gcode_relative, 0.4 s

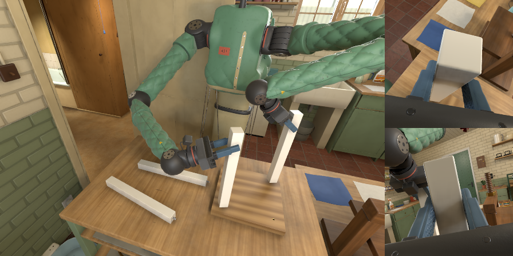R 742 183 342, -45 83 34, 88 47 0, 36. L 517 352 337, -36 67 -65, 88 48 0, 36. Camera 1242 252 700, -78 -34 -53, -41 91 3

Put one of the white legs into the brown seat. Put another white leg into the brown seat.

T1 G91 G1 X-1.9 Y-0.2 Z-1.0 A0.0 B0.0 C0.0 S61.3
T2 G91 G1 X-2.3 Y-0.4 Z-1.2 A0.2 B0.0 C0.0 S62.0
